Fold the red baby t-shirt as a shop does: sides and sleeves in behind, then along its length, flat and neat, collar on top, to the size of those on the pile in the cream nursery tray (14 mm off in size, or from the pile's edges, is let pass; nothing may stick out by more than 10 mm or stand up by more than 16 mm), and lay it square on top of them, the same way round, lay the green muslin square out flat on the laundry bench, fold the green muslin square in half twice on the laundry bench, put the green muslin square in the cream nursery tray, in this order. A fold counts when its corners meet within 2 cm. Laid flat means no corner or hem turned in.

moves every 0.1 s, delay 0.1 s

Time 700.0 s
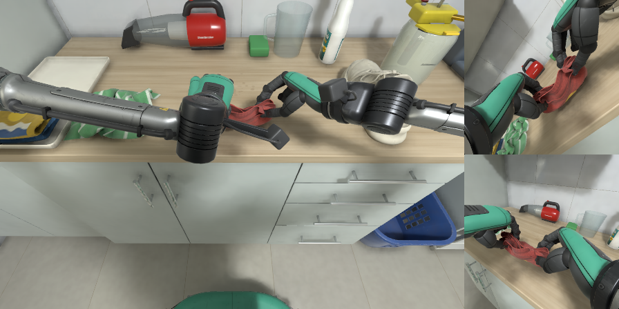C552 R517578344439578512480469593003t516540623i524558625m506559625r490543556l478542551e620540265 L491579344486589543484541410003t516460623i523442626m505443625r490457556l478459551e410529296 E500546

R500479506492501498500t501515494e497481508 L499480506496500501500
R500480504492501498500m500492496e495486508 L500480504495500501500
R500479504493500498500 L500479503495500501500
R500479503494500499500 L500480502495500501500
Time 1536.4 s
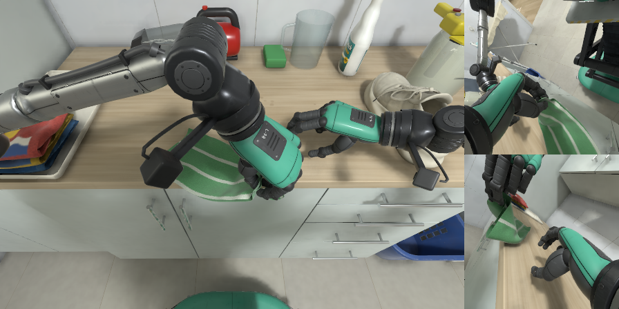C552 R537588328450584522423446534049t515515624i523579625m506579625r490540566l479539559e625548243 L510578298493598521410485541000t515460623i523446625m505448624r490457556l478459551e413549295 E500546

R500500500499502501500 L499491513497499498500
R501500499499502502500 L499491514497499498500
R502499499499503503500 L499492514498499498500
R502499498498504504500 L499493514498499498500
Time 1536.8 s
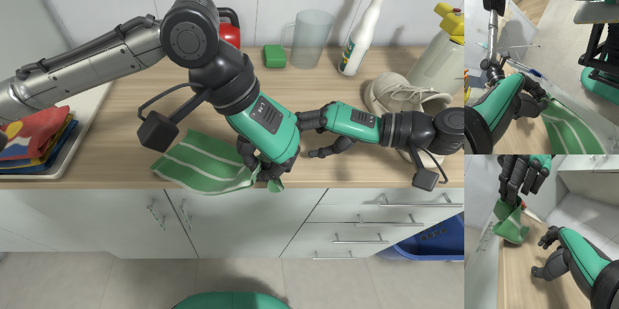C552 R537588328449583522425445536049t515515624i523579625m506579625r490540566l479539559e626547242 L510574304496598517409489540000t515460623i523446625m505448624r490457556l478459551e413548295 E500546

R501499498498504505500 L499495514498499498500
R501499499498504505500 L499496514498499499500
R502500499498504505500 L500497514499499499500
R502500498497505505500 L500497513499499499500
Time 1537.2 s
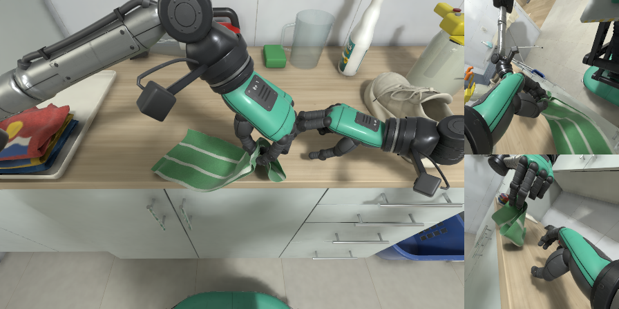C552 R537588327445580523431441542049t515515624i523579625m506579625r490540566l479539559e626546240 L510572310498599514408493539000t515460623i523446625m505448624r490457556l478459551e413548295 E500546

R502499498497505506500 L499497512499499499500
R502499498498505506500 L499497512499499499500
R502500498498505506500e500503493 L499498512499499499500
R502499498497506506500 L500498512
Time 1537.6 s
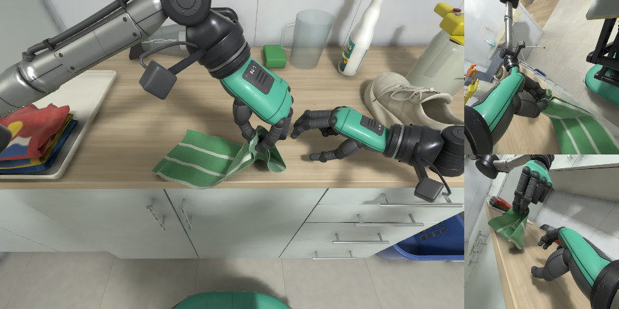C552 R538588327440576524440437549049t515515624i523579625m506579625r490540566l479539559e627544238 L509571316500599512407495537000t515460623i523446625m505448624r490457556l478459551e414548296 E500546

R502499498497506506500 L500498512500499499500
R502499498497505506500 L500498512499499499500e501496501
R502500498497505506500 L499498511499499499500
R502499498498506505500 L499498511
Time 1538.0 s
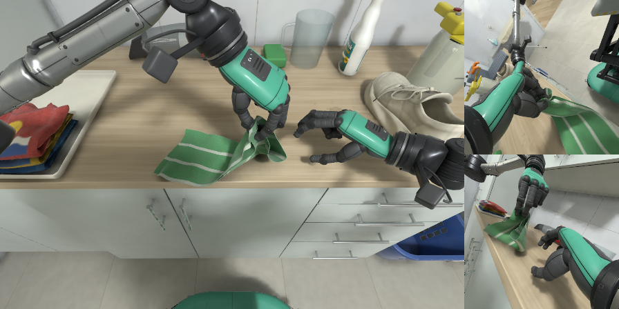C553 R539587326435572526450434557049t515515624i523579625m506579625r490540566l479539559e626547234 L509570321501599510407497536000t515460623i523446625m505448624r490457556l478459551e415548296 E500546

R502499498498505505500 L500499510500499499500
R503500499497505505500e496514488 L500499510499499499500
R503500499497505505500 L499499510
R502499499498505505500 L499499509
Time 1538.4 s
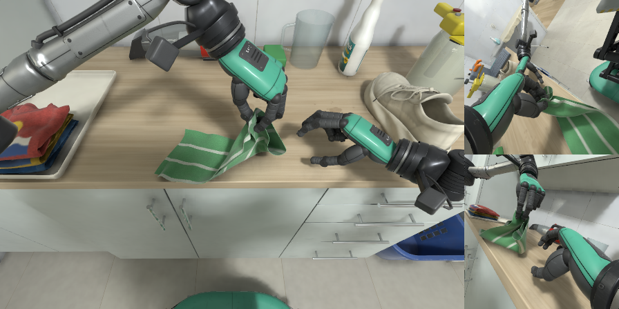C553 R540587326432568529460433563049t515515624i523579625m506579625r490540566l479539559e625553228 L509570325502600510406499535000t515460623i523446625m505448624r490457556l478459551e416547297 E500546

R501498498498504505500 L500499508500499500500
R501499498498504504500 L500500507499499499500
R501500499499503503500e495510491 L500500507
R501500499499502503500 L499500507
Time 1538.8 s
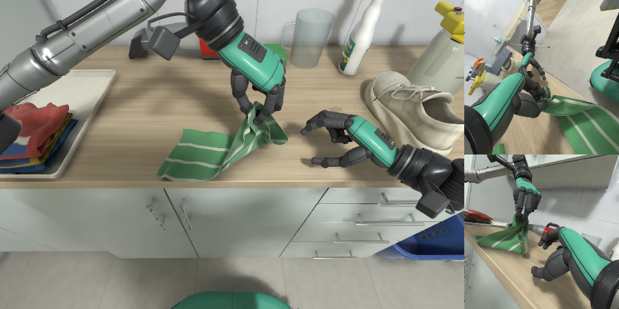C553 R541586325430564531469433568049t515515624i523579625m506579625r490540566l479539559e624556224 L509569329503600509406500534000t515460623i523446625m505448624r490457556l478459551e418547298 E500546

R501500499499502502500
hold
R500499500500500500500
L500499500
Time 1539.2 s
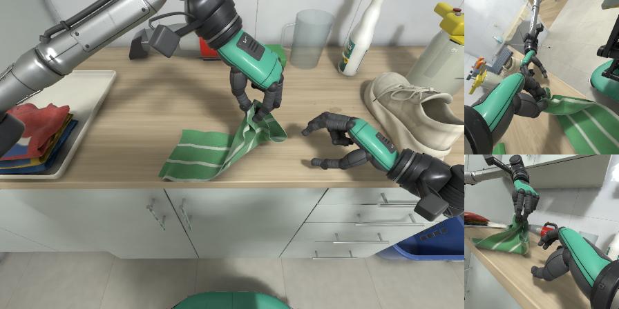C552 R541587325429562533473433569049t515515624i523579625m506579625r490540566l479539559e622559221 L509570331503600508406500534000t515460623i523446625m505448624r490457556l478459551e418547298 E500546

hold
R500500500
hold
hold
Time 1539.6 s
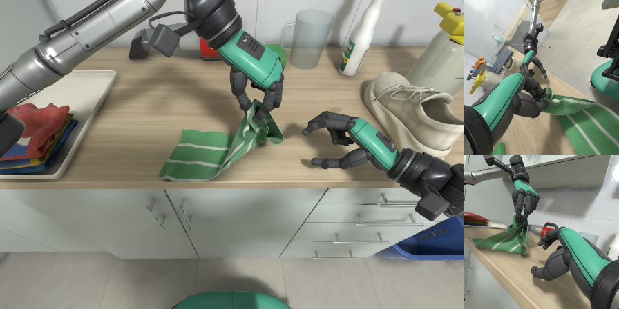C552 R541587325429562532473433569049t515515624i523579625m506579625r490540566l479539559e622559222 L509569331503600508406500534000t515460623i523446625m505448624r490457556l478459551e418547298 E500546

hold
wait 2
L500500500
R499501500 L500501500
Re498501499 Le499496498
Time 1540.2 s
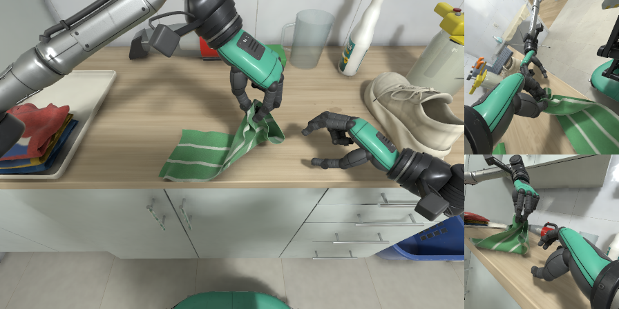C552 R541587325429562532473433569049t515515624i523579625m506579625r490540566l479539559e622559222 L509569331503600508406500534000t515460623i523446625m505448624r490457556l478459551e418547298 E500546

Re496498498 Le499492496
R501500499e495496498 Le500489494
Re494495498 Le500489493
Re493495498 Le500488493
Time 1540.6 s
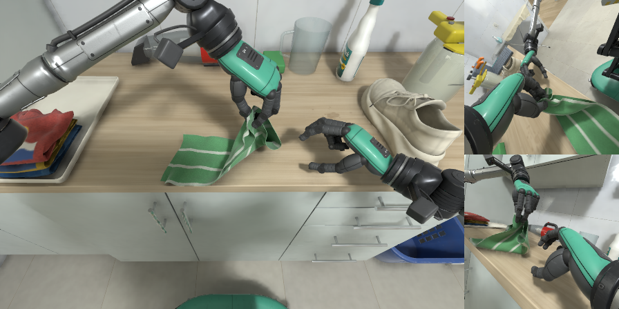C552 R541591327429562532473433569049t515515624i523579625m506579625r490540566l479539559e621562223 L509574333503600508406500534000t515460623i523446625m505448624r490457556l478459551e418548298 E500546

R500500500e493494499 Le501487493
Re493494499 Le501488493
Re493494499 L500500500e501489494
R500500500e494495499 Le501490495
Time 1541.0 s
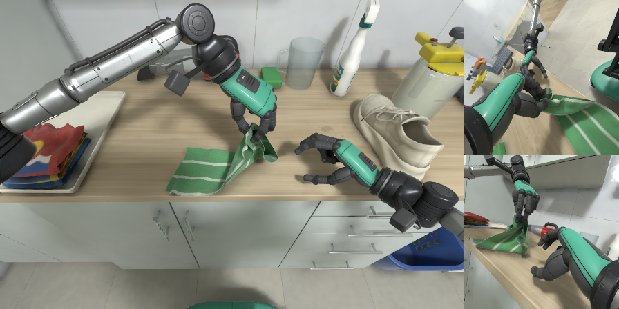C550 R541600330428562532473433569049t515515624i523579625m506579625r490540566l479539559e618569225 L509583336503600508406500534000t515460623i523446625m505448624r490457556l478459551e418552298 E500546

R500499500e495495499 Le500492496
Re497496499 L500499499
hold
L500500500
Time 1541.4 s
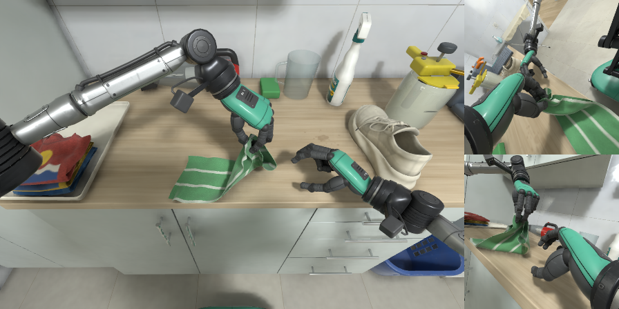C549 R541606332428562532473433569049t515515624i523579625m506579625r490540566l479539559e616573227 L509589338503600508406500534000t515460623i523446625m505448624r490457556l478459551e419554298 E500546

hold
hold
hold
hold
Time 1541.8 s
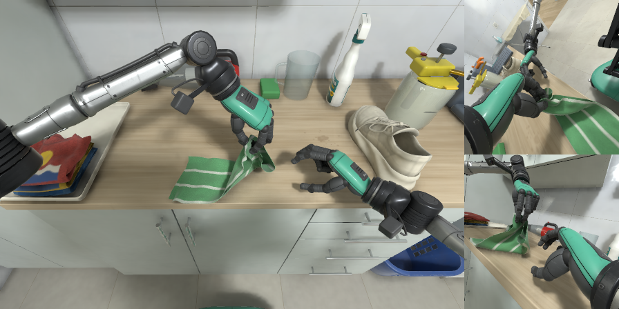C549 R541606332429562532473433569049t515515624i523579625m506579625r490540566l479539559e616573227 L509589338503600508406500534000t515460623i523446625m505448624r490457556l478459551e419554298 E500546

hold
hold
R498499499499502502500t500499500i500501500m500501500
R496498498497505504500t500498500i500502500m500502500
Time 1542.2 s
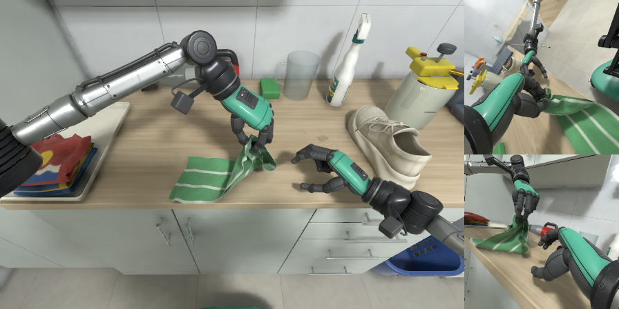C549 R541606332429562532473433569049t515515624i523579625m506579625r490540566l479539559e616573227 L509589338503600508406500534000t515460623i523446625m505448624r490457556l478459551e419554298 E500546

R495497497496507505500e492509488
R494497497496507506500t500498500i500502500e489512486
R493497497496508507500m500501500e488512486
R492497497495509507500t500498500i500502500m500502500e488511486
